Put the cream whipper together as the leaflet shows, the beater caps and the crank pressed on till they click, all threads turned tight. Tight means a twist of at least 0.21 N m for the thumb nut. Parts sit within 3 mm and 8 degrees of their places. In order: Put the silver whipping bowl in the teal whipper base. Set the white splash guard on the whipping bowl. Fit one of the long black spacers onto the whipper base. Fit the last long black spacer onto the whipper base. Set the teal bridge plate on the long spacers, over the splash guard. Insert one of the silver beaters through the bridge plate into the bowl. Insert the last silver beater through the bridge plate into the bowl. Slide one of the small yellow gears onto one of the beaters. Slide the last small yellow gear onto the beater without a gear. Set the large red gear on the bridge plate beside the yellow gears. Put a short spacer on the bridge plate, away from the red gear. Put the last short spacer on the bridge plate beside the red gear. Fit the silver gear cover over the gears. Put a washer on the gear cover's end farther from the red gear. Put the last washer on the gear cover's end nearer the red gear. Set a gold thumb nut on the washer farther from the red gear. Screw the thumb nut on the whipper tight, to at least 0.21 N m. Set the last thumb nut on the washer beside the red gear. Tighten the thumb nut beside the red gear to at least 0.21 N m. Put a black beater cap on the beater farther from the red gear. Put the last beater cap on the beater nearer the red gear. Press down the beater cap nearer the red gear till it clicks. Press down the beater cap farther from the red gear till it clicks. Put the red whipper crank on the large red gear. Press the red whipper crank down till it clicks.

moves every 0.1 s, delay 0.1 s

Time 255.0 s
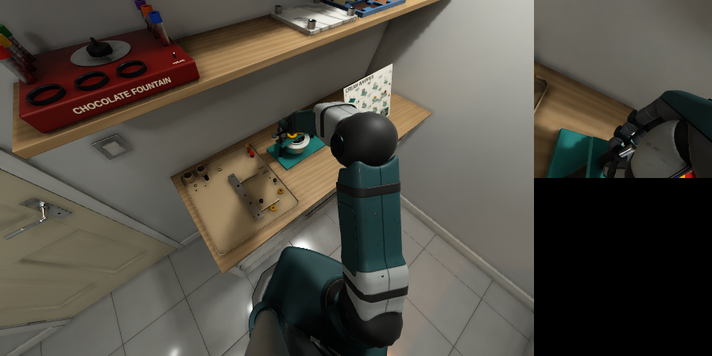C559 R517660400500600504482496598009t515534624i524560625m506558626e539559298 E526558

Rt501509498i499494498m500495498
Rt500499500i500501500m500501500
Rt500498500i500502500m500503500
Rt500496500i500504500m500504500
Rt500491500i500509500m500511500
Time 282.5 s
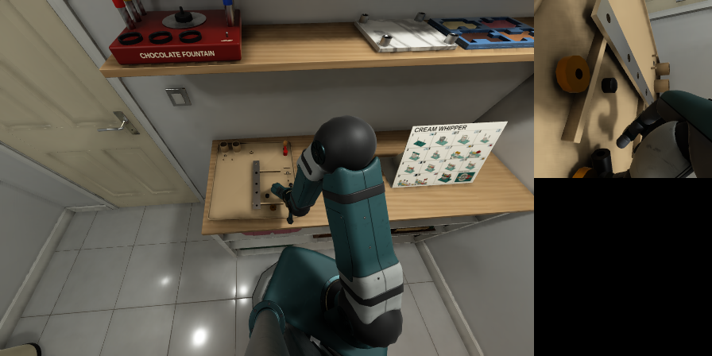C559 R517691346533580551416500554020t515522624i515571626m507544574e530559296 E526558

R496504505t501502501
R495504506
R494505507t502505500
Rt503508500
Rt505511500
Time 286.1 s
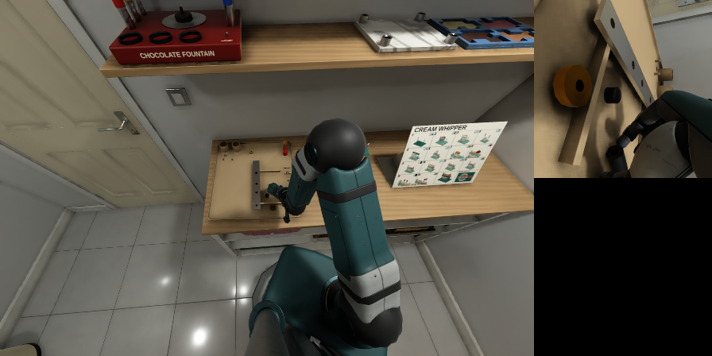C558 R513694348531580551415500552019t515523624i515571626m507544574e527562298 E526558

Rt501504500i501493499
Rt501504500i501492499
hold
Rt501505500i501495500
Rt500505500i500495500
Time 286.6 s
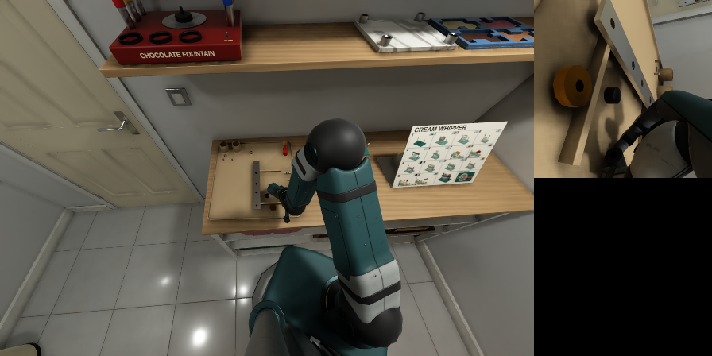C558 R513694348531580551415500552010t515528624i515562625m507544574e527562298 E526558

hold
Rt501504499i501495498
Rt501510497i502489496m500500497
Rt502515495i503484494
Rm500500497
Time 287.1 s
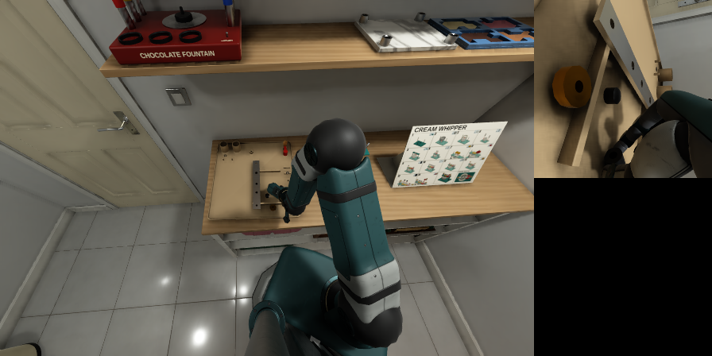C559 R513693348531580551414500552006t515531625i515560625m507544573e527562298 E526558

Rt502515495i503483494m500500497
Rm500500497
Rm500500497
hold
Rm500500497
hold
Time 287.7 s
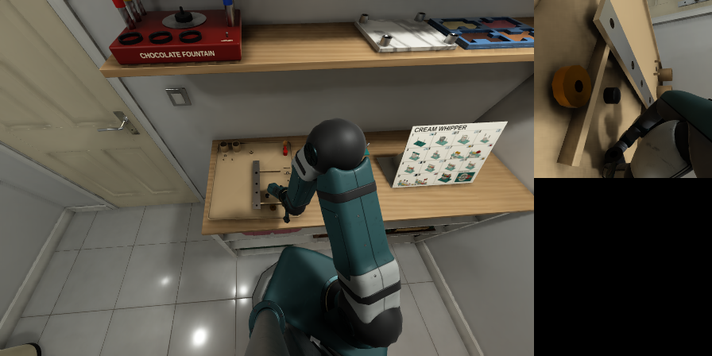C558 R513693348531580551415500552005t515532624i516560625m507544568e527562298 E526558

R501495500
R503480501m500500497
R511468504500503500500t501510497i502488496
R527468509500507500500t501506499i501492498m500501498
R538471515500510500500
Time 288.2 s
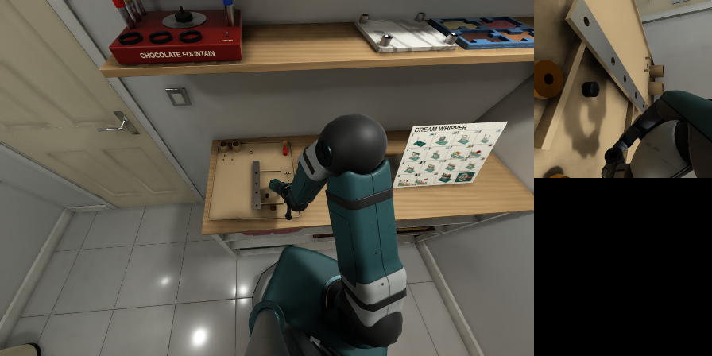C558 R517684349533580550416500554005t515532624i516560625m507544563e530555293 E526558

R543472517500511500500t501507498
R544472517500511500500t501510497i501490497
R545472516500511500500t501512497i501488496
R546472517500511499500t501513496i502487495
R544473517500510499500t501514496i502485495
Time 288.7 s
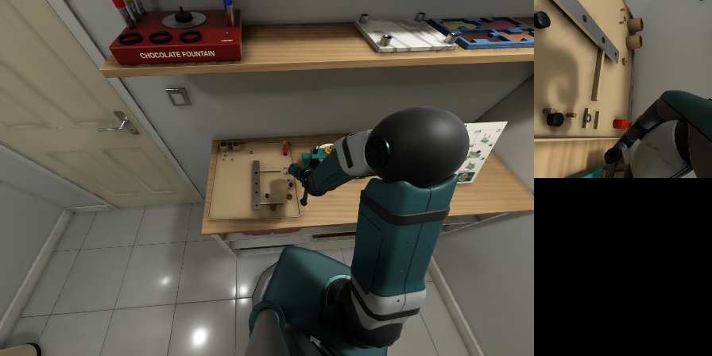C558 R539670357542580543429500570006t515531624i516560626m507545563e543545283 E526558

R542474515500510500500t502515495i503484494
R538477513500509500500
R533480512500507499500
R528483510500506499500
R520488507500504500500
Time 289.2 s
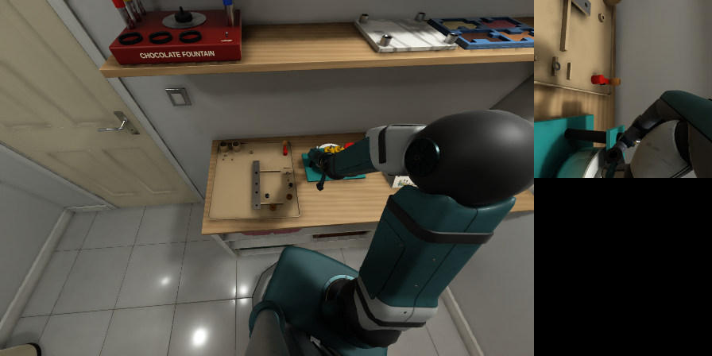C559 R558657364548580536440500580006t515532624i516559625m507545563e550540275 E526558

R511494503t501513496i501487495
Rt501508498i501491497
Rt501507499i501493498
R501500500500500500500
B500500498
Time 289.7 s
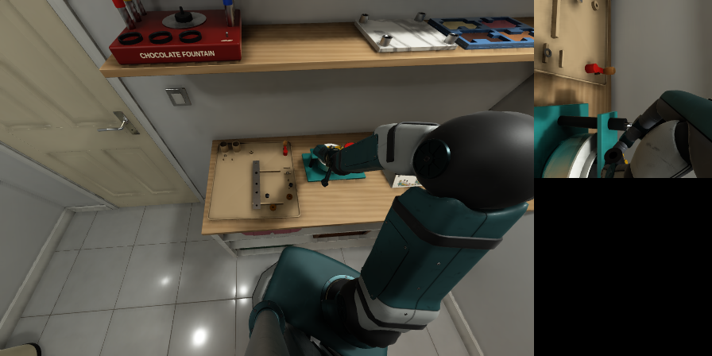C559 R562655365549580534442500582007t515531624i516560625m507545563e552540273 E526558

B500500492
B500500483
B500500473
R501500500 B500500464
B500500455
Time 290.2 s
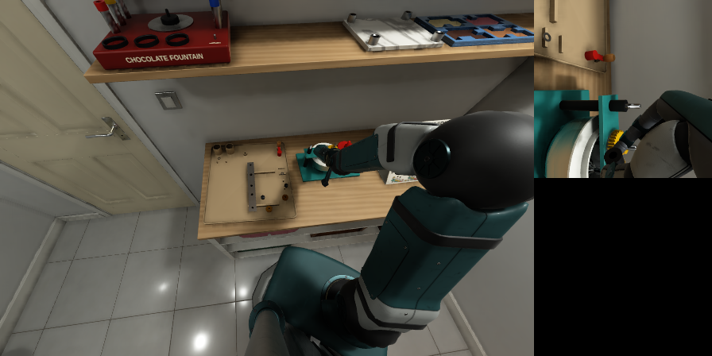C559 R562655365549580534443500582007t515531625i516560626m507545563e551540273 E526558

B500500447
R501500500 B500500441
B500500434
B500500428
B500500424
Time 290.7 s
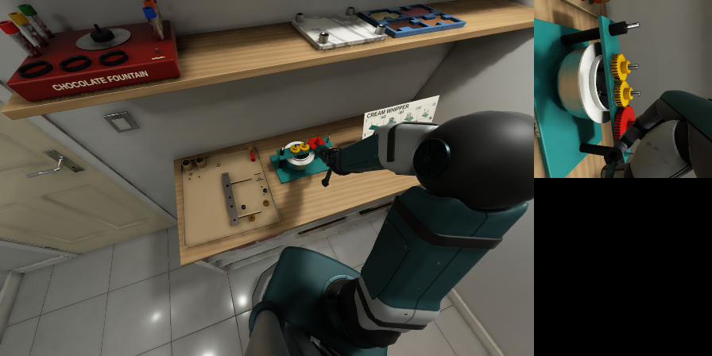C559 R562655365549580534443501582007t515531625i516560626m507545563e551540274 E526558

B500500422
B500500419
R501500500 B500500418
B500500417
B500500418
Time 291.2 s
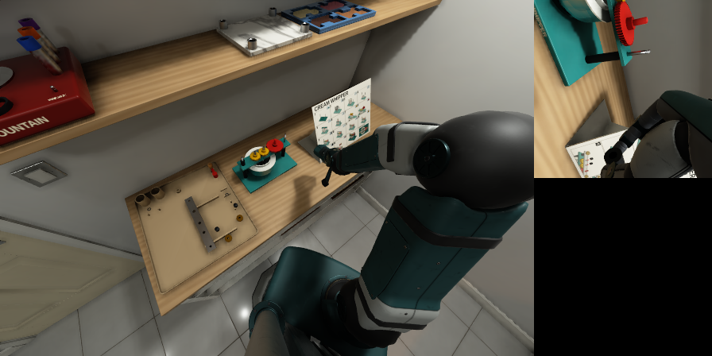C559 R562655365549580534443501582007t515531625i516560626m507545563e551540274 E526558

B500500421
B500500425
B500500429
B500500435
B500500441
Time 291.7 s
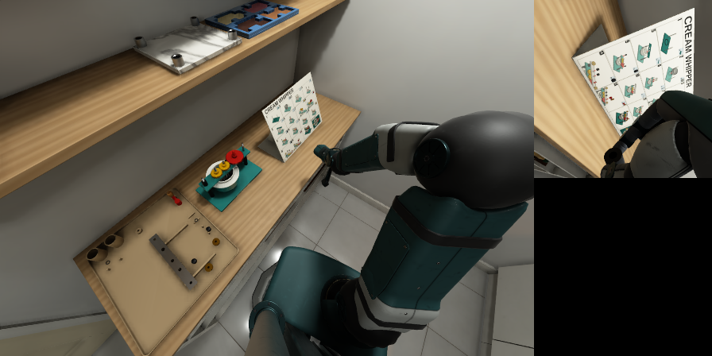C559 R562655365549580534443501582007t515531625i516560626m507545563e551540274 E526558

B500500449
R500500499 B500500457
B500500466
R499500500 B500500474
B500500484
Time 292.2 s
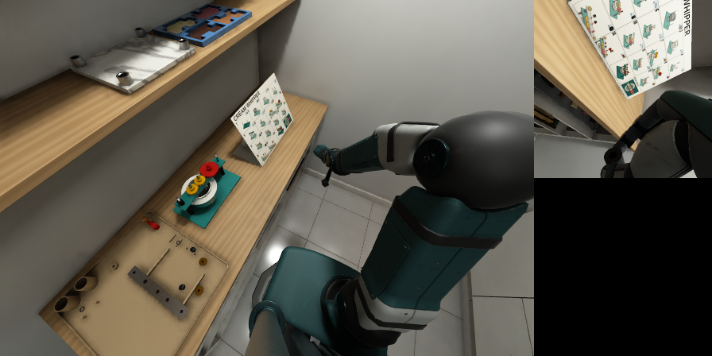C559 R562655365549580534443500582007t515531625i516560626m507545563e552540273 E526558

R499500500
B494500499
B484500500
B473500500
B462500500
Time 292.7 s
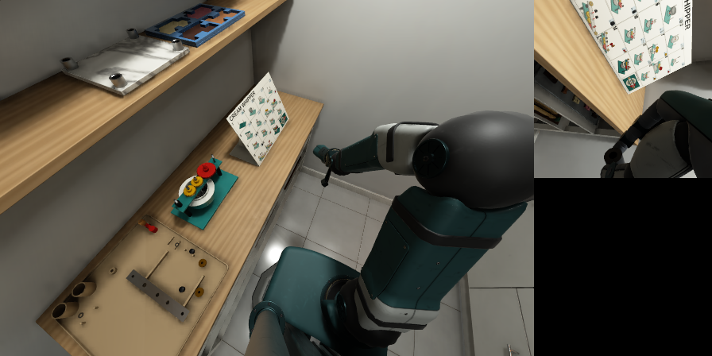C559 R562655365549580534442501582007t515531625i516560626m507545563e552540274 E526558

R500499499 B452500500
B445500500
B439500500
B435500499
B432500499
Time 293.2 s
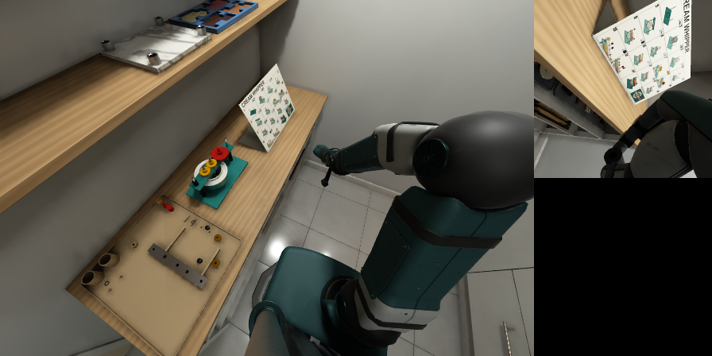C559 R562655365549580534443500582007t515531625i516560626m507545563e553540276 E526558

B433500499
B436500499
B439500499
B445500499
B453500499
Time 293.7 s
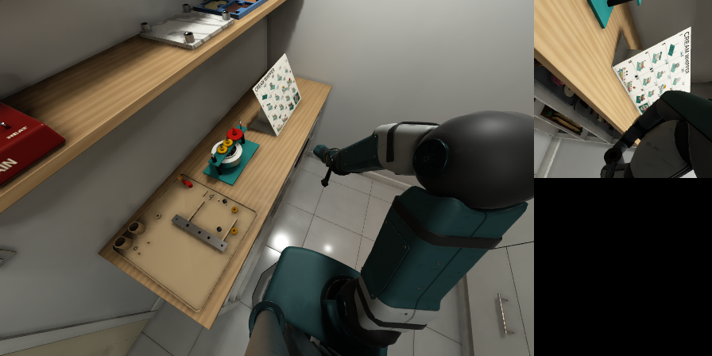C558 R562655365549580534442500582007t515531625i516560626m507545563e553540276 E526558

B463500500
B473500500
B485500500
B495500501
B500500505
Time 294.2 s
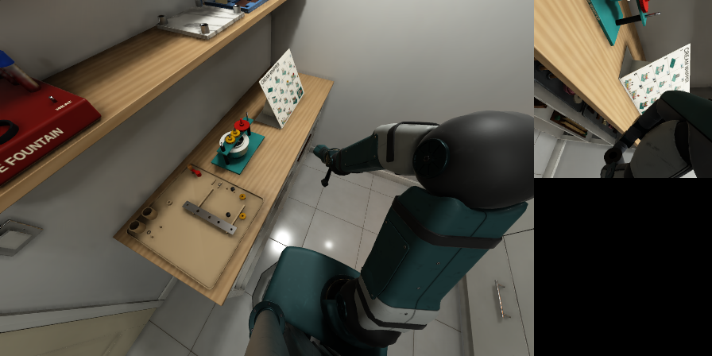C558 R562655366549580534443500582007t515531625i516560626m507545563e552540274 E526558

B501500512
B500500519
B500500526
B500500532
R500500501 B500500539
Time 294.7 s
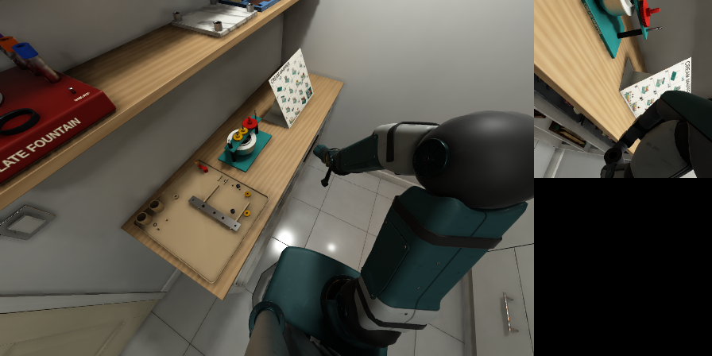C558 R562655365549580534442500582007t515531625i516560626m507545563e553540273 E526558

R499500500 B500500545
B500500551
B500500556
B500500561
R499499500 B500500566
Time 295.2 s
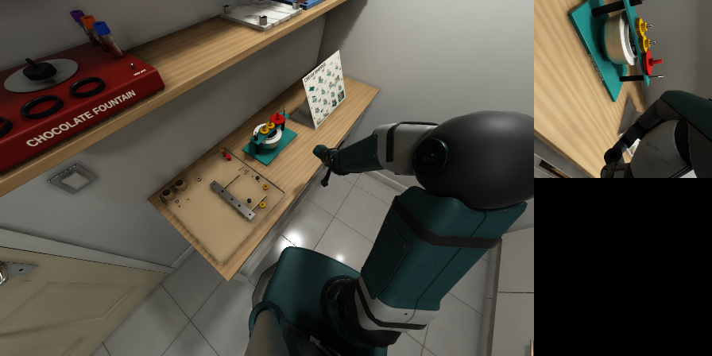C559 R562655365549580534442500582007t515531625i516560626m507545563e553540273 E526558

B500500570
B500500575
B500500577
B500500579
B500500583
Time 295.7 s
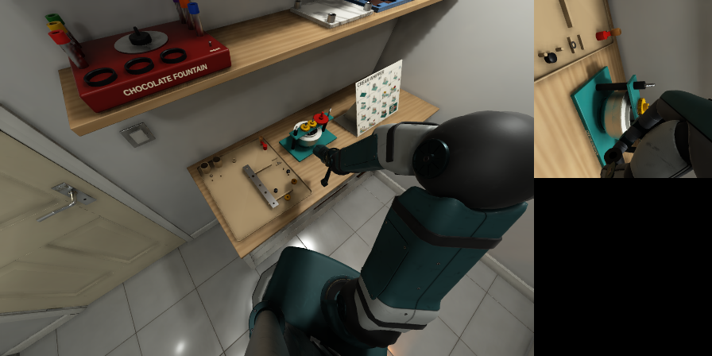C559 R561655366549580534442500582007t515531625i516560626m507545563e553540273 E526558

B500500584
B500500586
B500500586
B500500586
B500500585
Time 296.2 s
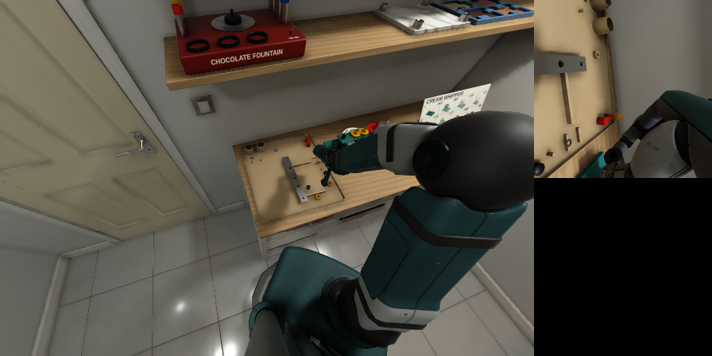C559 R561655366549580534442500582007t515531625i516560626m507545563e554540273 E526558

B500500584
B500500582
B500500581
B500500577
B500500574
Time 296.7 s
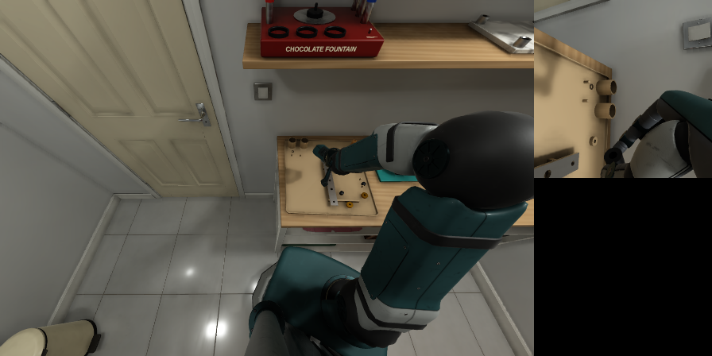C559 R561655366549580534442500582007t515531625i516560626m507545563e553540273 E526558

B500500570
B500500565
B500500561
R500500500 B500500556
B500500551
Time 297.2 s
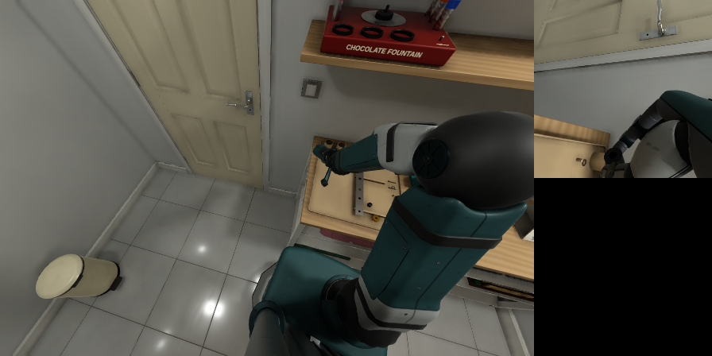C559 R561655366549580534442500582007t515531625i516560626m507545563e553540273 E526558

B500500544
B500500538
R501500500 B500500531
B500500525
B500500518
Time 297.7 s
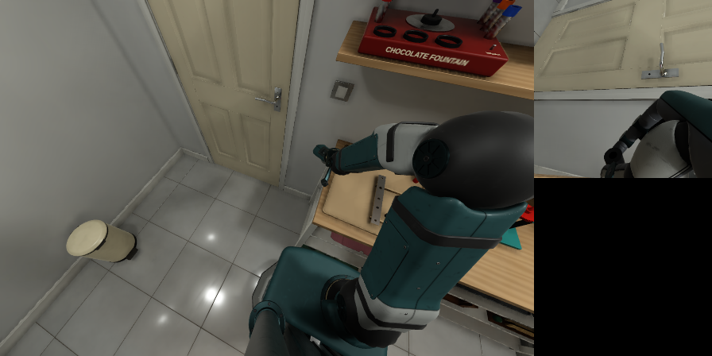C559 R562655366549580534442500582007t515531625i516560626m507545563e553540273 E526558

R501500499 B500500511
hold
R500500500
hold
hold
hold
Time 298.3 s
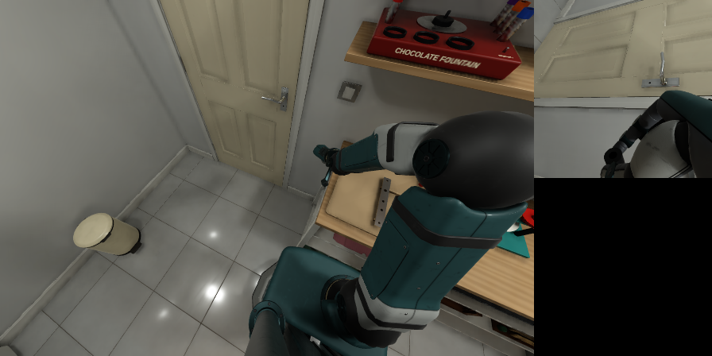C559 R562655365549580534442500582007t515531625i516560626m507545563e552540273 E526558

E493499
E472496
E441491
E407486
E379482
E360480
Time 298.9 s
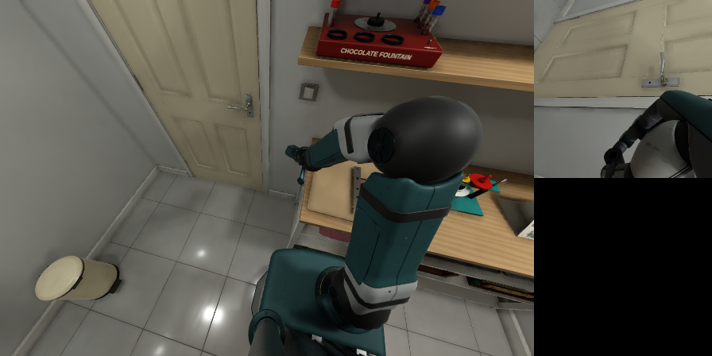C556 R524656377539580546423500564007t515531625i516560626m507545563e538540285 E510556

E354479
Rt500508498m500500501 E360480
E380483
E410487
E446492
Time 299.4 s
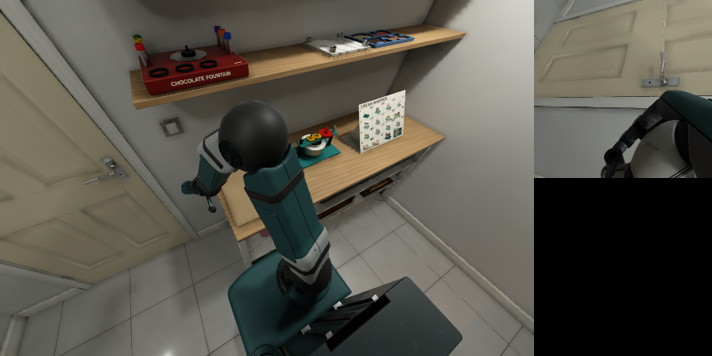C550 R418658355499580560400500497007t515531625i516560626m507545564e489543296 E469550

hold
hold
hold
hold
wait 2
R505503502499499495500
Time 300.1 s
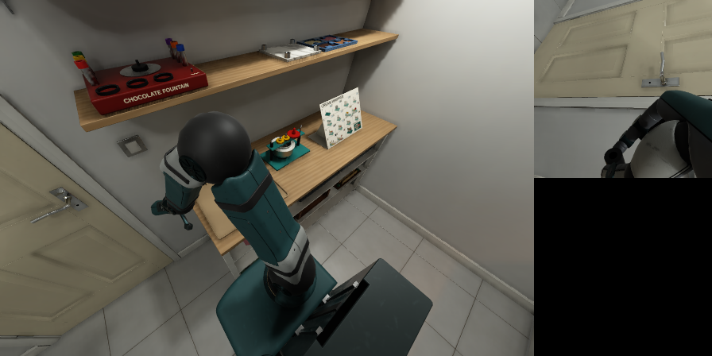C549 R401659343491580559401500484007t515531625i516560626m507545564e480543295 E461549

R510507504499498489500
R511508506498496485500
R511508506497495484500
R511507505496495483500
R511507505496494483500i501493498
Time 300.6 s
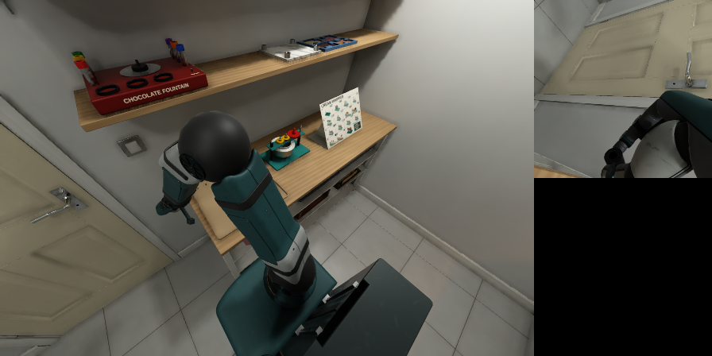C549 R406662345504582557404519478007t515531625i516560626m507545564e480544296 E461549

R511508506495494483500i501492498
R511508506495494483500i501493498
R511508505494493483500t501508497i501492497
R511508505494493484500
R512508506493493484500t501510497i501490497m500500499
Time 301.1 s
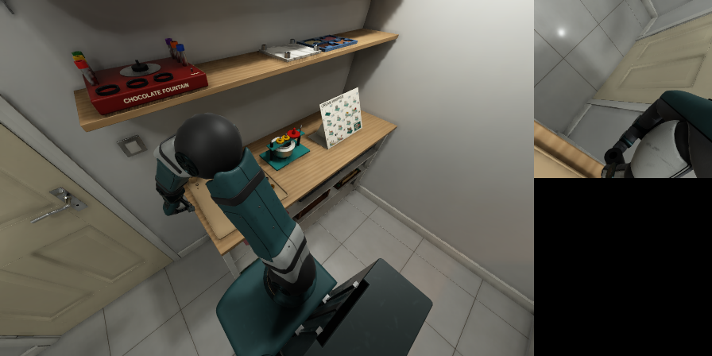C549 R413666347523583551418545465006t515531625i516560626m507545564e476547300 E461549

R512508507492493484500t501507498i501493498
R511508506492493485500t501508498i501492498
R511509506491493485500t501510497i501490497
R512509506490493485500t502511497i502489497
R512509506490493486500t502510497i502490497
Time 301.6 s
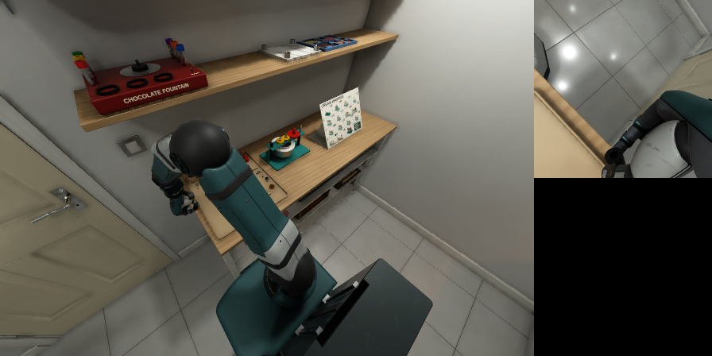C549 R420671350540580544439559447006t515531624i516560626m507545563e469554307 E461549

R511508506489493487500t501508498i501492497
R511508505489493487500t501509498i501490497
R511509505488493488500t501508498i501492497
R511509505488493488500t501510497i502490497
R511509505487494488500t501507498i501493498
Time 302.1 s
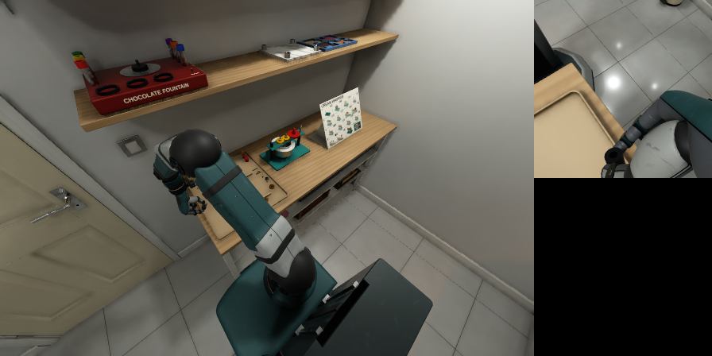C549 R427675353554577534462559428006t515531624i516560625m507545563e462564316 E461549

R511509505486494489500t501509498i501491498
R511509505486494489500t501510497i501489497
R511509505485495490500t501512497i502488496
R511509505485495490500t501513496i502486495
R511510505485495491500t501512497i502488496
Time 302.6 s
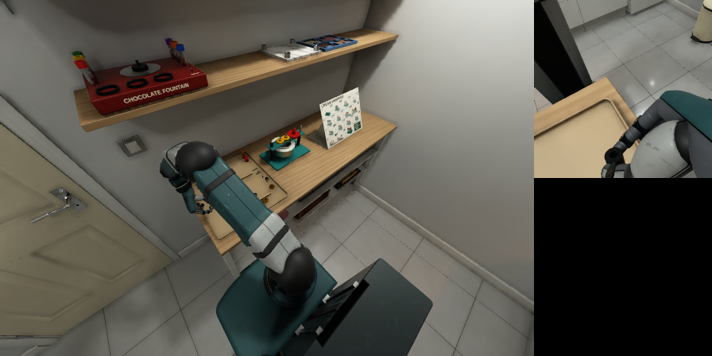C549 R433680356566572522482543412006t515532624i516560626m507545563e456579325 E461549

R511510505484496491500t501514496i502487495
R511510505484496492500t501515496i502485495
R509512504484496492500t502516495i503485494
R507514503484497493500t501513496i502487496
R504516502486497494500t501512497i502488496
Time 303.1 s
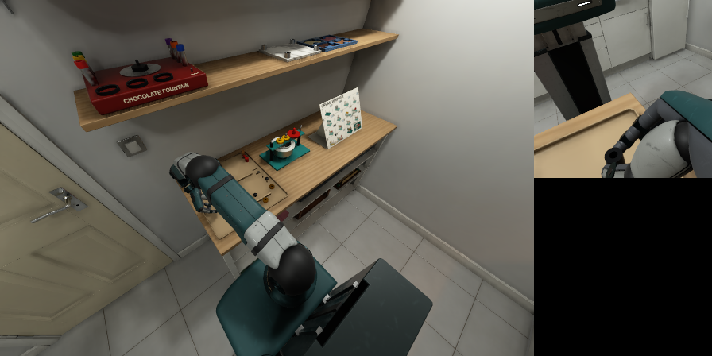C549 R440685358576565507494517402006t515532624i516560626m507545563e453598333 E461549

R502515501488497495500t502513496i502487496
R501509500t502515496i503485495
R500503499498500499500t501513496i502486495
R500500499t501508498i501491497
Rt501506498i500493497
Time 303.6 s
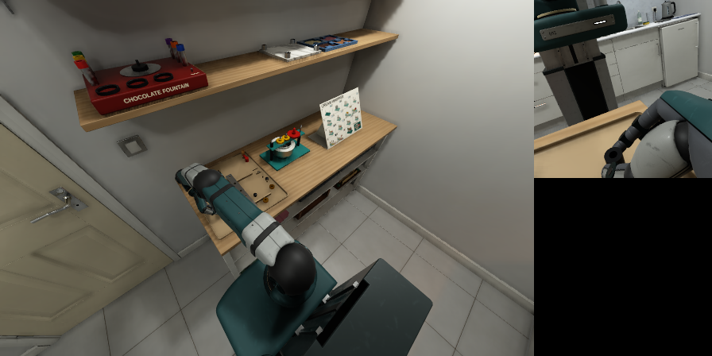C549 R442690359580560498498500400006t515532624i516560626m507545563e452614336 E461549

Rt501507498i501493498
hold
R499499500500500500500m499500501
hold
hold
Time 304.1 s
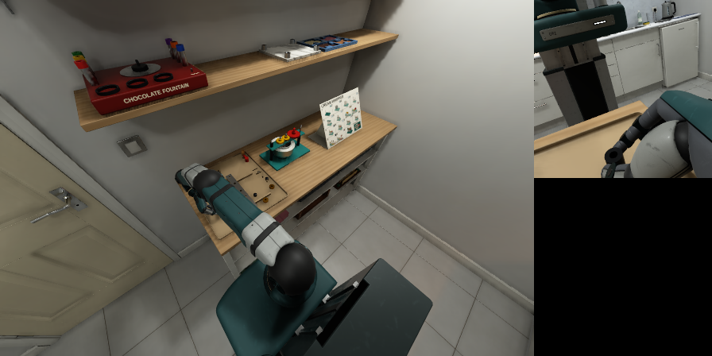C549 R441690359580560499498500400006t515531624i515560626m507545563e452614336 E461549

hold
R500501500
R500503500
R500505499
R500506499
R500506500
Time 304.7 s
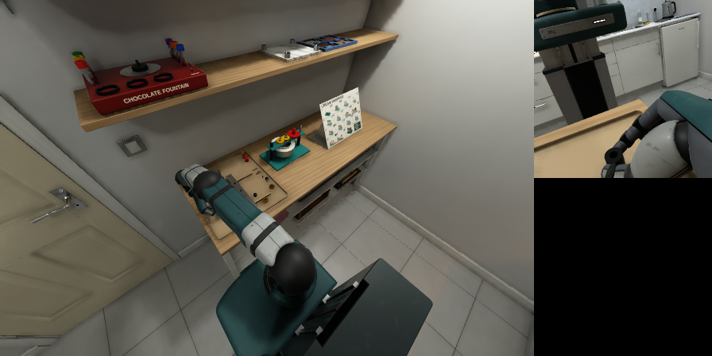C549 R441692358580560499499500400006t515531624i515560626m506545564e452615336 E461549

R500505500
R500505500
R500505500
R500505500
R500506500
